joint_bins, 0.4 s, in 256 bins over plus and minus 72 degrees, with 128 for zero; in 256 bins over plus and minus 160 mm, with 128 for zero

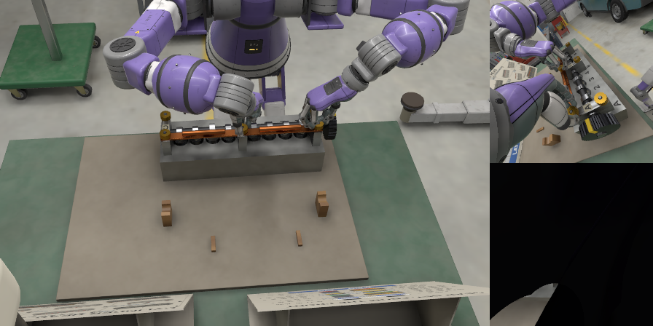R joints 119 28 -82 86 129 -103 -93, 427 -63 158, 0 1 -100, -93 37 0, 22, tips 15 28 125, 24 66 126, 7 65 125, -10 40 66. L joints 131 60 -96 116 119 -61 -34, 418 125 158, 0 0 -100, -8 100 0, 19, tips 16 -31 124, 23 -63 125, 6 -67 125, -10 -40 65. Torso joints 429. Base. Camera 1261 -134 1001, -65 6 -76, 8 100 1

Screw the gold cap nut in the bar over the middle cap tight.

129 151 127 151 125 169 183 10 129 137 125 127 125 127 127 125 127 128 128 126 118 101 138 96 147 79 51 8 128 125 127 128 130 127 128 130 127 128 128 126 128 128 128 128
